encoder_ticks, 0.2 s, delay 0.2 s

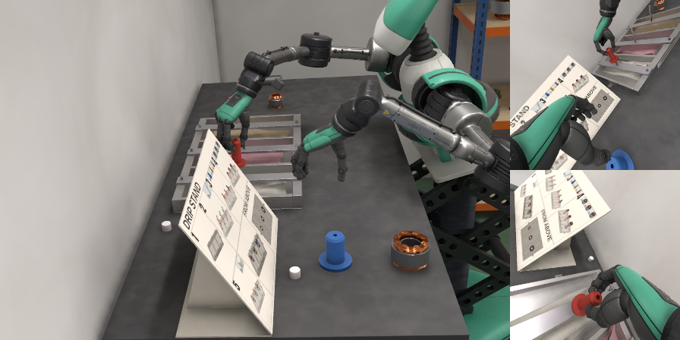R joints 114 2 -84 64 79 -65 28, 621 149 150, 2 1 -100, 79 61 2, 19, tips 15 29 124, 24 63 125, 6 64 125, -10 43 56, -22 42 51. L joints 128 103 -82 111 107 -84 -14, 419 432 198, 0 0 -100, -90 44 -1, 71, tips 15 -4 125, 21 -90 126, 4 -90 126, -13 -90 122, -27 -92 108. Torso joints 148. Base. Camera 539 1632 845, 2 -89 -46, -100 1 -7
3349,2071,1088,2777,2944,1304,2366,19,15,29,124,24,63,125,6,64,125,-10,43,56,-22,42,51,3501,3216,1116,3314,3261,1092,1893,71,15,-4,125,21,-90,126,4,-90,126,-13,-90,122,-27,-92,108,148,0,0,2048

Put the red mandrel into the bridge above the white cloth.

3337,2074,1083,2786,2934,1314,2373,4,16,40,121,23,57,123,6,60,123,-10,43,56,-22,42,51,3501,3216,1116,3314,3261,1092,1893,70,15,-4,125,21,-90,126,4,-90,126,-13,-90,122,-27,-91,109,148,0,0,2048
